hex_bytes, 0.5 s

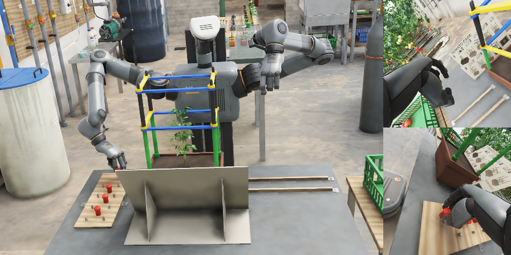R -378 855 1552, 5 100 -2, 83 -5 -55, 15, tips 16 31 124, 25 62 125, 6 62 124, -13 40 60. L 228 510 1404, 1 100 0, 27 0 96, 14, tips 17 -25 107, 26 -68 109, 6 -43 75, -13 -40 67. Base. Camera 910, -3 40 91, 100 8 0

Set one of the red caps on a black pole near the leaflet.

7FD81961A7FF7F989FFF18008008008008008008008008007FF80D7FB800800800800800800D9D800800800800800800800800800800800800800800800
